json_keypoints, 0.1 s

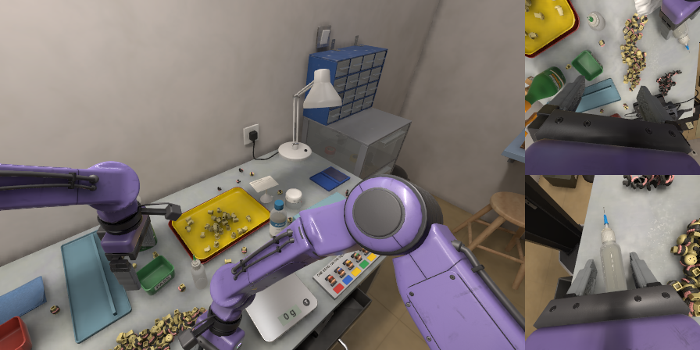R 305 103 21, -46 34 -82, 59 81 0, 60. L 463 232 206, 0 5 -100, -100 0 0, 94. Base. Camera 137 -6 670, 80 -6 -60, -7 -100 0
{"right": {"points": [359.6, 62.4, 120.3, 281.3, 70.0, 21.1, 328.6, 135.1, 21.5]}, "left": {"points": [463.0, 225.3, 325.4, 406.3, 231.9, 205.5, 520.0, 231.7, 205.6]}, "base": [0.0, 0.0, 0.000]}

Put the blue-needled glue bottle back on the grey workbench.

{"right": {"points": [359.5, 62.4, 120.3, 281.2, 70.1, 21.1, 328.5, 135.1, 21.5]}, "left": {"points": [463.1, 225.1, 325.4, 406.3, 231.9, 205.6, 520.0, 231.7, 205.6]}}
